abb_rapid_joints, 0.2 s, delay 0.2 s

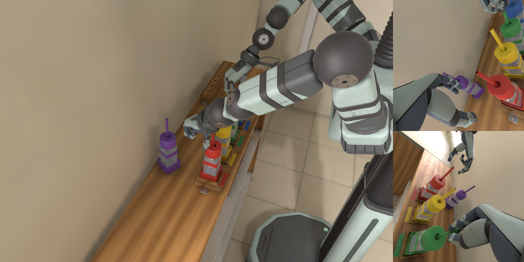R joints 127 27 63 120 39 1 -45, 443 -6 222, 1 0 -100, 64 77 0, 2, tips 11 28 105, 20 41 105, 6 43 105, -8 35 51. L joints 160 27 -6 122 -6 -8 -50, 474 251 221, 1 0 -100, -87 50 -1, 51, tips 13 -8 105, 20 -72 106, 5 -71 106, -8 -34 55. Torso joints 788. Base. Camera 245 875 875, 26 -69 -68, -93 -37 2
T_ROB_R: MoveAbsJ [127.3,27.3,63.0,119.7,38.7,1.4,-45.2], vmax, fine, tool0;
T_ROB_R: g_MoveTo 1.9;
T_ROB_R: Set_thumb [11.0,27.5,105.3];
T_ROB_R: Set_index [19.7,41.2,105.2];
T_ROB_R: Set_middle [5.8,42.9,105.1];
T_ROB_R: Set_ring [-8.4,34.9,50.8];
T_ROB_L: MoveAbsJ [160.0,26.8,-6.1,122.0,-5.5,-7.6,-49.5], vmax, fine, tool0;
T_ROB_L: g_MoveTo 51.1;
T_ROB_L: Set_thumb [12.8,-7.8,104.7];
T_ROB_L: Set_index [19.9,-71.6,105.7];
T_ROB_L: Set_middle [4.8,-71.3,105.6];
T_ROB_L: Set_ring [-8.3,-33.8,55.5];
Set_torso [788.1];
Set_base [0.0,0.0,0.0];

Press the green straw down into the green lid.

T_ROB_R: MoveAbsJ [127.0,27.2,62.8,119.6,38.5,1.7,-45.4], vmax, fine, tool0;
T_ROB_R: g_MoveTo 20.2;
T_ROB_R: Set_thumb [12.5,20.3,104.3];
T_ROB_R: Set_index [19.7,57.1,104.9];
T_ROB_R: Set_middle [5.8,55.5,105.2];
T_ROB_R: Set_ring [-8.4,33.9,52.8];
T_ROB_L: MoveAbsJ [169.2,20.4,-0.1,128.8,-2.6,-9.0,-38.8], vmax, fine, tool0;
T_ROB_L: g_MoveTo 27.6;
T_ROB_L: Set_thumb [12.7,-17.1,104.7];
T_ROB_L: Set_index [19.8,-59.5,105.8];
T_ROB_L: Set_middle [4.8,-58.2,105.6];
T_ROB_L: Set_ring [-8.3,-33.8,55.6];
